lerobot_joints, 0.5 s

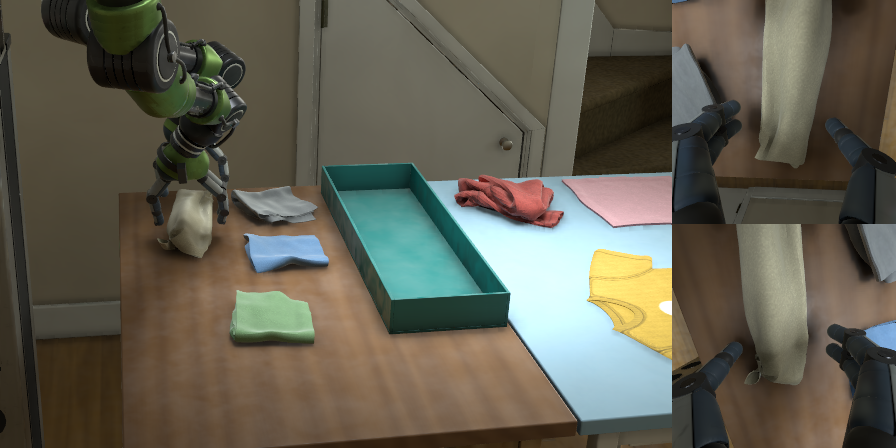R joints -64 10 59 39 -75 52, 213 208 50, 11 23 -97, 99 -10 9, 94, tips 0 -56 146, 12 55 147, -12 55 146. L joints 41 -12 84 -17 -105 -51, 226 348 51, 6 -25 -97, -99 9 -8, 94, tips 0 56 146, 12 -55 147, -12 -55 146. Torso joints 811. Base. Camera 127 -1543 788, 18 90 -39, 98 -18 4
{"right_j1.pos": -64.2, "right_j2.pos": 10.4, "right_j3.pos": 58.5, "right_j4.pos": 38.8, "right_j5.pos": -74.8, "right_j6.pos": 51.7, "right_grip.pos": 74, "right_thumb_x.pos": 0.0, "right_thumb_y.pos": -56.0, "right_thumb_z.pos": 145.6, "right_index_x.pos": 11.5, "right_index_y.pos": 54.7, "right_index_z.pos": 146.7, "right_middle_x.pos": -11.5, "right_middle_y.pos": 54.8, "right_middle_z.pos": 146.5, "left_j1.pos": 40.9, "left_j2.pos": -12.4, "left_j3.pos": 83.7, "left_j4.pos": -17.3, "left_j5.pos": -104.5, "left_j6.pos": -51.2, "left_grip.pos": 74, "left_thumb_x.pos": 0.0, "left_thumb_y.pos": 56.1, "left_thumb_z.pos": 145.8, "left_index_x.pos": 11.5, "left_index_y.pos": -54.7, "left_index_z.pos": 146.5, "left_middle_x.pos": -11.5, "left_middle_y.pos": -54.9, "left_middle_z.pos": 146.4, "t1.pos": 810.7, "forward.pos": 0.0, "left.pos": 0.0, "turn_left.pos": 0.0}

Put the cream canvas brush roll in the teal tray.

{"right_j1.pos": -62.9, "right_j2.pos": 15.1, "right_j3.pos": 45.3, "right_j4.pos": 42.7, "right_j5.pos": -70.7, "right_j6.pos": 44.7, "right_grip.pos": 75, "right_thumb_x.pos": 0.0, "right_thumb_y.pos": -55.8, "right_thumb_z.pos": 145.5, "right_index_x.pos": 11.5, "right_index_y.pos": 54.6, "right_index_z.pos": 146.4, "right_middle_x.pos": -11.5, "right_middle_y.pos": 55.1, "right_middle_z.pos": 146.4, "left_j1.pos": 39.4, "left_j2.pos": -8.9, "left_j3.pos": 74.2, "left_j4.pos": -17.9, "left_j5.pos": -101.4, "left_j6.pos": -47.8, "left_grip.pos": 75, "left_thumb_x.pos": 0.0, "left_thumb_y.pos": 55.7, "left_thumb_z.pos": 145.6, "left_index_x.pos": 11.5, "left_index_y.pos": -55.1, "left_index_z.pos": 146.5, "left_middle_x.pos": -11.5, "left_middle_y.pos": -55.3, "left_middle_z.pos": 146.4, "t1.pos": 810.8, "forward.pos": -0.1, "left.pos": 0.0, "turn_left.pos": 0.0}
